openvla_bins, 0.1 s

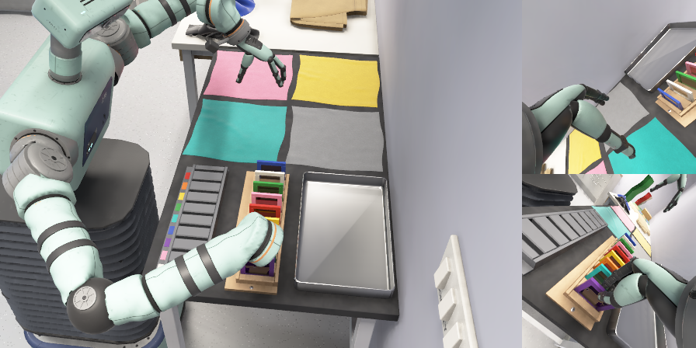R -8 168 1110, 0 72 69, 11 -69 71, 1, tips 13 32 104, 19 45 106, 3 46 105. L -2 -220 1290, 0 72 70, -99 -8 8, 81, tips 13 10 103, 18 -89 104, 3 -90 105. Base. Camera 973, 0 -72 -70

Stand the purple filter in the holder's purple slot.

128 123 122 128 128 128 0 128 128 128 128 128 128 128 128 128 128 128 128 128 128 128 255 128 128 128 128 128 128 128 128 128 128 128 128
